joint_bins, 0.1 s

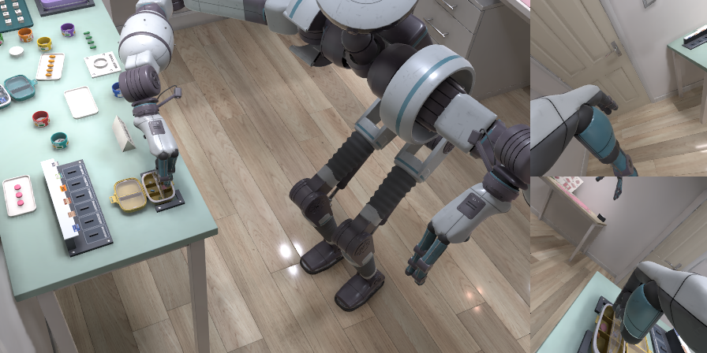R joints 111 67 -80 121 104 -39 -36, 651 -139 856, 19 24 -95, 21 94 28, 0, tips 29 54 100, 26 60 154, 8 54 93. L joints -10 71 92 132 94 -98 24, 420 511 1088, 0 0 -100, -100 0 0, 119, tips 21 14 152, 30 -130 154, 6 -130 154. Torso joints 286. Base. Camera 1146 823 2066, -44 -50 -74, -79 62 4

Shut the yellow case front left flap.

129 127 129 123 138 125 123 0 128 128 128 128 128 128 128 128 128 128 128 128 128 128 128 128 255 128 128 128 128 128 128 128 128 128 128 128 128 128
